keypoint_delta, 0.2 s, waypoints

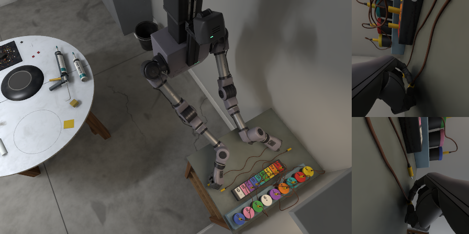R 197 1362 119, -61 71 -34, 40 -10 -91, 0, tips 14 35 108, 22 56 109, 5 44 71, -11 40 63, -27 38 57. L 641 1362 376, 60 72 36, -60 10 80, 0, tips 15 -36 108, 22 -57 109, 5 -43 72, -11 -40 64, -27 -38 57. Base. Camera 1367, -1 92 38, 100 1 0

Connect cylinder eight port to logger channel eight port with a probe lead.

R501478502504504501504504501t502506498i500496498m500500498r500500497l500500498 L497479500495503501500502494t503487494i499513492m500500498r500500498l500500498
